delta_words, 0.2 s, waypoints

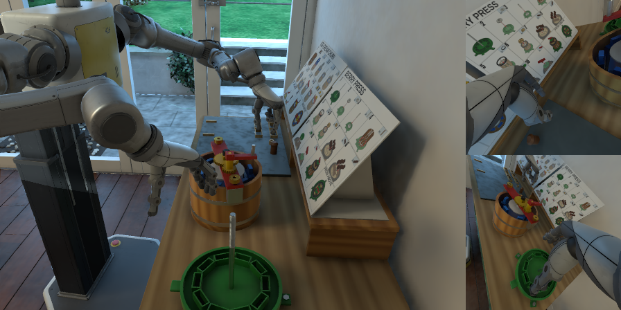R -100 406 543, 0 100 0, 78 0 63, 104, tips 9 -10 133, 25 112 135, 6 113 135, -11 113 131. L 120 489 1040, -6 99 -9, -82 1 57, 22, tips 14 -24 134, 16 -78 136, 7 -47 80, -11 -43 71. Base. Camera 1463, 1 50 87, 100 -2 0

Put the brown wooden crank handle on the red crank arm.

R right 0 tipaway 0t500500500i500500500m500500500r500500500 L right 26 down 26 away 57 tipaway 3 ccw 9 tipright 1 close 1t499500500i500500500m500500500r500500500 B500500500
